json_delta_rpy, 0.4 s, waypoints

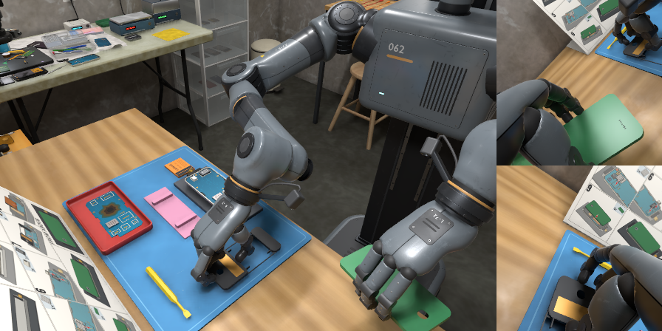R 667 -77 817, 1 9 -100, 97 -23 -1, 30, tips 17 15 109, 27 78 110, 6 44 70, -13 41 62. L 570 164 911, -1 1 -100, -94 34 1, 67, tips 17 -6 124, 28 -90 125, 6 -90 125, -16 -90 121. Camera 933 226 1355, -58 -54 -61, -67 74 -1

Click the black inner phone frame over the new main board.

{"right": {"position": {"x": -28.5, "y": -24.9, "z": 37.8}, "rotation": {"roll": -0.9, "pitch": 0.1, "yaw": 21.0}, "grip": 0.16, "thumb": {"thumb_x": 1.0, "thumb_y": 8.0, "thumb_z": -2.0}, "index": {"index_x": -1.0, "index_y": -8.0, "index_z": -2.0}, "middle": {"middle_x": 0.0, "middle_y": 0.0, "middle_z": -2.9}, "ring": {"ring_x": 0.0, "ring_y": 0.1, "ring_z": -2.3}}, "left": {"position": {"x": -0.1, "y": -0.1, "z": 0.1}, "grip": 0.54, "thumb": {"thumb_x": 0.2, "thumb_y": -13.2, "thumb_z": -0.4}, "index": {"index_x": 2.0, "index_y": 6.9, "index_z": 0.0}, "middle": {"middle_x": -1.0, "middle_y": 4.5, "middle_z": -1.0}, "ring": {"ring_x": -2.1, "ring_y": 1.4, "ring_z": 0.1}}}
